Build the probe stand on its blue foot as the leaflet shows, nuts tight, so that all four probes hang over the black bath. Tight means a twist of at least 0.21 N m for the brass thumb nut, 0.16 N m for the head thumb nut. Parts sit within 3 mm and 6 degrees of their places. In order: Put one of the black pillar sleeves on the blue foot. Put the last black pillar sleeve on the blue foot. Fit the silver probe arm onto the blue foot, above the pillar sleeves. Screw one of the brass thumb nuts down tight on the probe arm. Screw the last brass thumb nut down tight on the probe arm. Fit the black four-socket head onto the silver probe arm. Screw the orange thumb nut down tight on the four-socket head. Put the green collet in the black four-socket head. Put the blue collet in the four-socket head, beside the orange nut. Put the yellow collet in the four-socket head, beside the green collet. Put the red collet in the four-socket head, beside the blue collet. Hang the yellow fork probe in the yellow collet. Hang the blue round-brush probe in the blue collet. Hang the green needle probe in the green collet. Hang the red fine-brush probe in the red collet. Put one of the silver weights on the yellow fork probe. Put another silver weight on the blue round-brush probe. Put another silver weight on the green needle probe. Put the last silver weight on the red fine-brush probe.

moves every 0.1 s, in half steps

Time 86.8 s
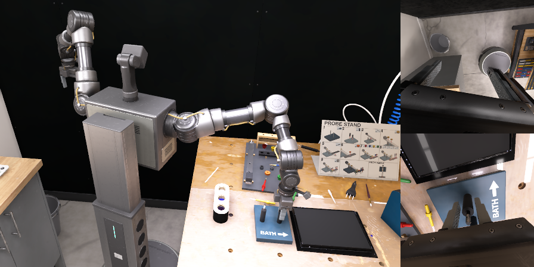C530 R592749507500600500491500400033e581645557 L319682684500600500592500461110e361579640

R500472500
R498452501
R498436504
R494434518500494500500
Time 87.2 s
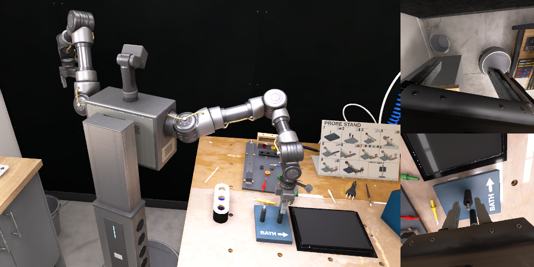C530 R592740507500600500490500400033e579640559 L319682684500600500592500461110e361579640

R490444540500480500500
R486460567500468500500
R482472592501458502500
R478480609501452502515
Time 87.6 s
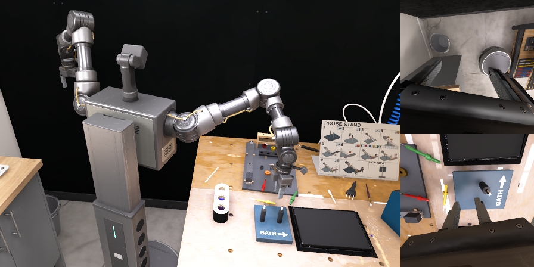C530 R588730523500600500516500401033e574634573 L319682683500600500592500461110e361579640

R476484613500450500500
R474488614500450500500
R475492612501450502500
R476496613501450502500e437490589
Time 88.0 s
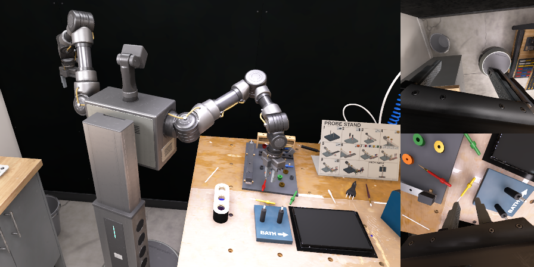C530 R583728547500600500551500414033e564632595 L319682684500600500592500461110e361579640

R476498613501450502500
R476502613500450500500
R476508613502450499500
R476520607502452499500
